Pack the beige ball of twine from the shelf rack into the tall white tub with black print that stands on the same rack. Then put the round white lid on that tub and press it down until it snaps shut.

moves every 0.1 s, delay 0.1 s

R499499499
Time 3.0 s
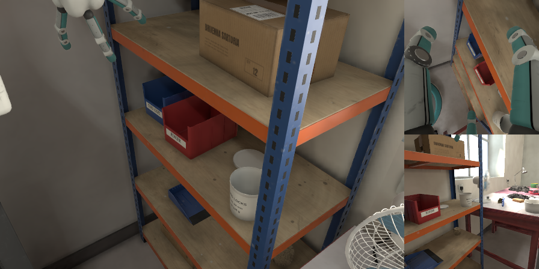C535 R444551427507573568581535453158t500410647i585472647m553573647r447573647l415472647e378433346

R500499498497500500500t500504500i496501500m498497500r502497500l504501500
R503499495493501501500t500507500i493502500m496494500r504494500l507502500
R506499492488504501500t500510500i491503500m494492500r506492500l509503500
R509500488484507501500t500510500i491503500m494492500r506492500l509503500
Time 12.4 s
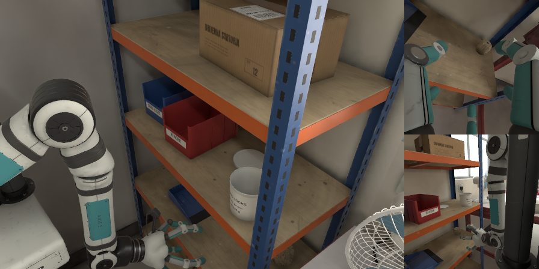C535 R494702393585539535525529408124t500430647i566479647m541556647r459557647l434479647e438576370

R551502509502502494500
R552503509503502494500m501500500
R552502509503502493500
R551502509502502493500
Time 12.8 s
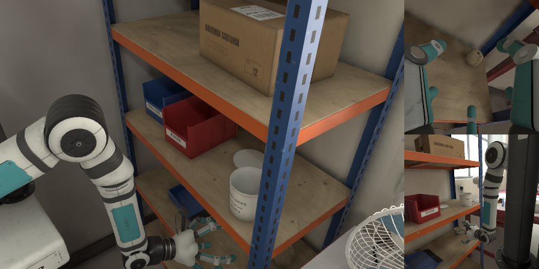C535 R513703396589531534525529408127t500428647i568477647m542558647r458558647l432477647e443584369

R551502510502501493500
R551502510502501494500
R551502509502502494500
R549502508502502494500
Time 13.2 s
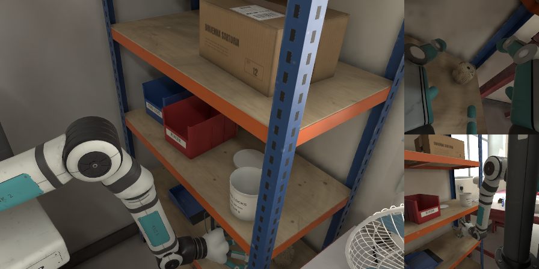C535 R538704401592520533526530408127t500428647i568477647m542558647r458558647l432477647e448595369

R545502508502501494500
R534501506502500496500
R522500504501500497500
R511499502
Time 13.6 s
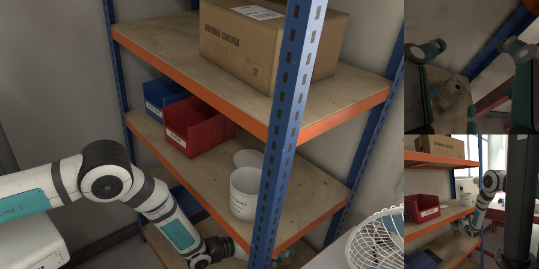C535 R558705404594512532527531409127t500428647i568477647m543558647r458558647l432477647e451608368

hold
hold
hold
R505505503t500502500i499501500m499499500r501499500l501501500
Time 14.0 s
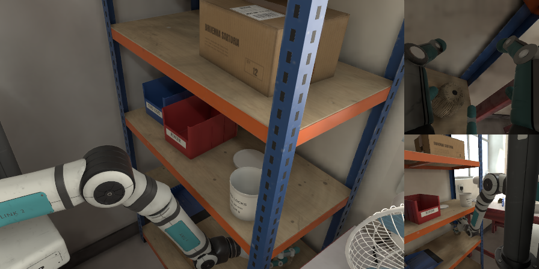C535 R561705405594510532527530409127t500428647i568477647m543558647r458558647l432477647e452611368

R512511505t500503500i497501500m498498500r502497500l503501500
R512515505t500504499i495502500m497496500r503495500l505502500
R509513503501501500500t500502500i499501500m499499500r501498500l501501500
R504509502i498501500m499498500r501498500l502501500
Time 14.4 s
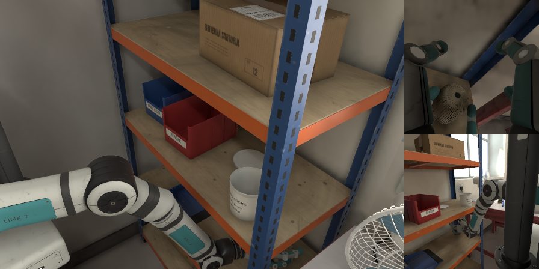C535 R565710407594510532527531409120t500432647i565479647m540556647r460555647l435479647e452617369

R501504501500500500500t500502500i496501500m497496500r503496500l504501500
R499501500t500501500i498501500m498498500r501498500l502501500
R499501499t500504500i497501500m498497500r501498500l503501500
Rt500504500i497501500m498498500r499500500l499500500
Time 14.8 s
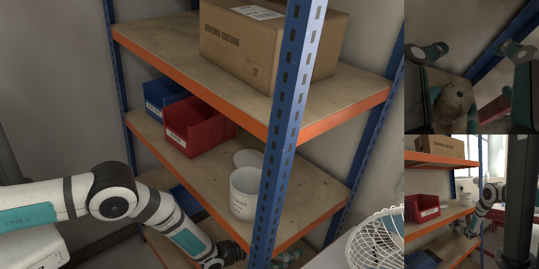C535 R566712407594510531527531409116t500433647i562480647m539553647r462553647l437479647e452621369

R499500500i496501500m497496500r499500500l499500500
R499500500t500503500i496501500
R499501500t500503500i496501500m497496500
Ri496501500m498496500
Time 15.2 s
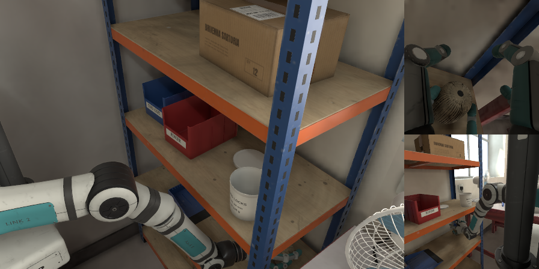C535 R566713407594510531527531409110t500438647i558481647m536550647r462553647l437479647e452622369

R499500500t500504500i496502500m497496500
R499500500t500503500i495502500m497496500
Rt500504500i495502500m497496500
R499500500t500504500i495501500m497496500
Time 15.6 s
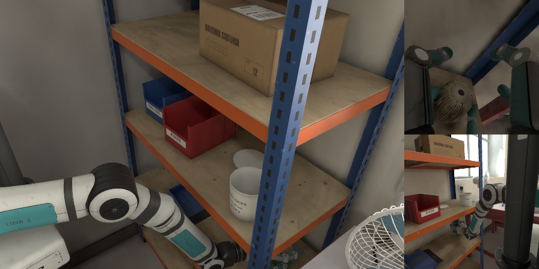C535 R566714407594510531527531409104t500441647i554483647m533546647r462553647l437479647e452623369

R499500500t500505500i495501500m497496500
R499501500t500505500i496501500
Rt500505500i495502500m497496500
R499500499t500505500i496502500
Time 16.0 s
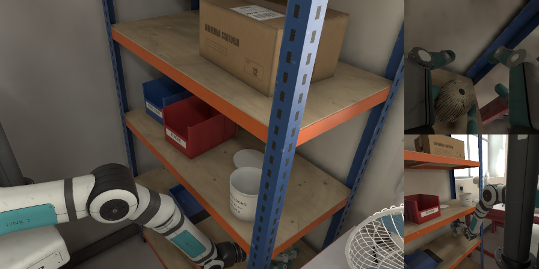C535 R566714407594510531527531409097t500447647i549484647m530541647r462553647l437479647e452623369

Rt500505500i495502500m497496500
R499497500t500505500i495502500m497496500
R499492500t500505500
R499487500t500502499i497501499m498497499r503496500l504502500
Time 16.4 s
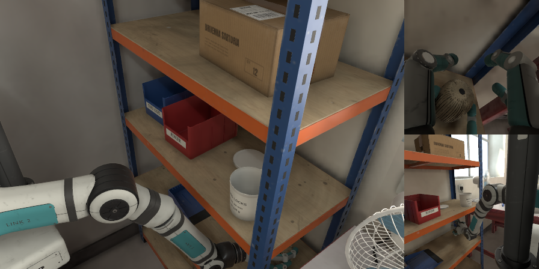C535 R566714407594510531527531409088t500454647i542486647m526536647r461553647l437479647e452623369

R500484500t500502499i497501499m498497499r504495500l505502500
R500489500t500503499i495501499m497496499r505493500l507503500
hold
Rt500503500m498497500l504502500
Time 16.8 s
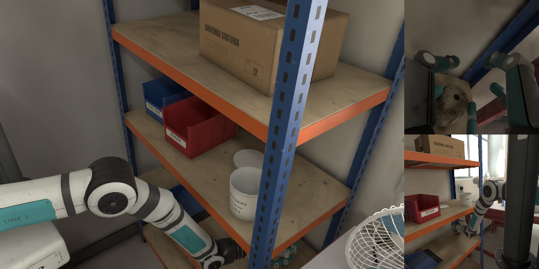C535 R566709407594510531527531409078t500457646i538488646m524533646r465548647l442481647e452618369

Rt500499501i503499501m502502501l501500500
Rm502503501r502497500l503501500
Rr504494500l506502500
Rr506492500l509503500
